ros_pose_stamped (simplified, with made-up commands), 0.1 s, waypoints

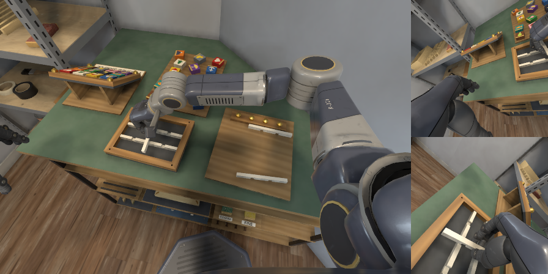R 506 80 54, 8 -2 -100, 48 88 2, 4, tips 14 34 125, 24 53 126, 6 55 125, -10 42 56, -22 42 51. L 373 342 204, 0 0 -100, -100 0 0, 96, tips 15 12 123, 21 -106 124, 4 -106 125, -13 -107 122, -28 -104 102. Base. Head -13 57. Camera 102 -15 579, 53 -13 -84, -23 -97 0
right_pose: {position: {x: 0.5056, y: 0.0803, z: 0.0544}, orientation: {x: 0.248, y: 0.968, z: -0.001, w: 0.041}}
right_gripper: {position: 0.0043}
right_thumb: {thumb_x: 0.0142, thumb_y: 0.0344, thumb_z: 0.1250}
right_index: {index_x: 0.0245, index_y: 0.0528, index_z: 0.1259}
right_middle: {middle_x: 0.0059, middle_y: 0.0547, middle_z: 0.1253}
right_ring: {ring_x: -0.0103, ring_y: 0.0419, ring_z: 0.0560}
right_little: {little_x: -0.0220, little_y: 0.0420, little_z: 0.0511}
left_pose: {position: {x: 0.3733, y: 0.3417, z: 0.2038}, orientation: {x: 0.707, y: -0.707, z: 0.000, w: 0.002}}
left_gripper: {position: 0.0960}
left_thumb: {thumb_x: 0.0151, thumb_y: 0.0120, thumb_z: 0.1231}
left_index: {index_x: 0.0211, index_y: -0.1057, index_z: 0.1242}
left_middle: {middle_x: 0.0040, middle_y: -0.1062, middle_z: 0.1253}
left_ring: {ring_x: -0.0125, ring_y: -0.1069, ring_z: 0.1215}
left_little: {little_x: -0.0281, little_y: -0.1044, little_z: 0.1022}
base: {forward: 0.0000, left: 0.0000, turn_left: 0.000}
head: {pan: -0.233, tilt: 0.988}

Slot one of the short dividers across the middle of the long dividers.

right_pose: {position: {x: 0.5062, y: 0.0830, z: 0.0460}, orientation: {x: 0.288, y: 0.957, z: 0.000, w: 0.035}}
right_gripper: {position: 0.0000}
right_thumb: {thumb_x: 0.0186, thumb_y: 0.0593, thumb_z: 0.1158}
right_index: {index_x: 0.0209, index_y: 0.0404, index_z: 0.1207}
right_middle: {middle_x: 0.0055, middle_y: 0.0450, middle_z: 0.1197}
right_ring: {ring_x: -0.0096, ring_y: 0.0414, ring_z: 0.0563}
right_little: {little_x: -0.0213, little_y: 0.0411, little_z: 0.0508}
left_pose: {position: {x: 0.3738, y: 0.3412, z: 0.2038}, orientation: {x: 0.707, y: -0.707, z: 0.000, w: 0.001}}
base: {forward: 0.0005, left: 0.0001, turn_left: 0.001}
head: {pan: -0.215, tilt: 0.980}
